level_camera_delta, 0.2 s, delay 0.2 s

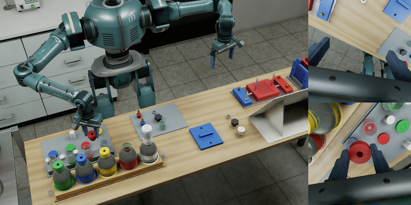R -317 1188 1053, 0 100 1, -97 0 25, 41. L 286 1050 1375, 0 100 -1, -81 0 -59, 110. Base. Camera 2169, -2 69 72, 100 3 0

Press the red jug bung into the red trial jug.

R591476468499500500491 L500500500500500500500 B500500500
